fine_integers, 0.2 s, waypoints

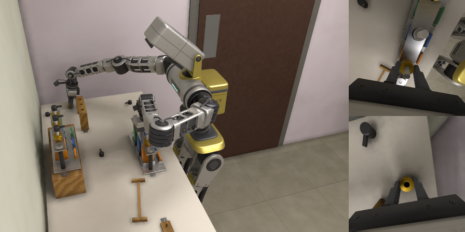R 576 -512 865, 17 1 -98, 1 -100 -1, 34. L 273 94 993, 0 0 -100, -99 -11 0, 34. Base. Camera 600 1325 1983, -29 -78 -56, -95 33 3
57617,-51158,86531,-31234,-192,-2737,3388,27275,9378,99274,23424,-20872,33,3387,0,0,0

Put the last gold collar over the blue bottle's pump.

57623,-51168,86422,-31238,-204,-2735,2301,27355,9347,99282,23651,-20689,6,2279,-13,2,0
